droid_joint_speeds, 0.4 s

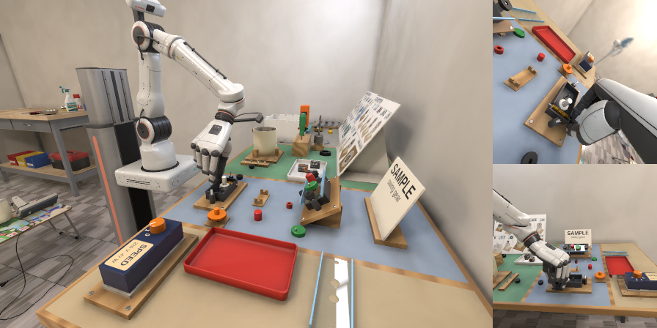R joints 8 3 124 -64 76 83, 446 -188 35, -14 0 -99, -3 -100 0, 3, tips 22 48 177, 23 82 179, 10 64 89, -14 60 80, -31 59 72. Torso joints 391. Base. Camera 775 -805 340, -31 89 -34, 95 32 -3

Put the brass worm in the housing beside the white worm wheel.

[0.00, 0.00, 0.00, 0.00, 0.00, 0.00, 0.94, 0.002, -0.012, 0.001, -0.002, 0.014, 0.001, 0.000, 0.000, 0.000, 0.000, 0.000, 0.000, 0.000, 0.000, 0.000, 0.000, 0.000, 0.000, 0.000]
